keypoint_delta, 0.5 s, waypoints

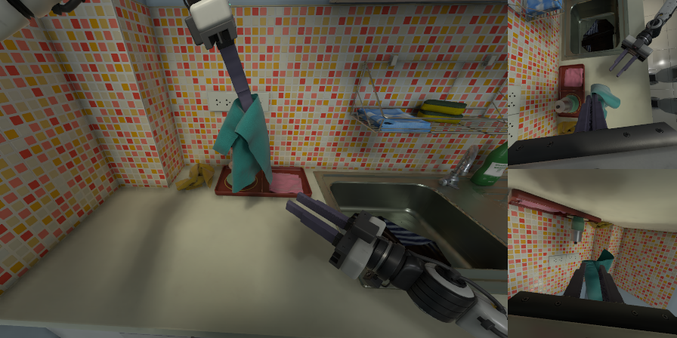R 102 292 325, -70 -6 71, -71 0 -70, 32. L -12 81 389, 31 93 21, 8 20 -98, 2. Base. Head 3 31. Camera 452, 0 52 85, 100 0 0

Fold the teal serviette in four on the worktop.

R444498472578494532557495561 L500500500500501496500499504 B500500500 E500501
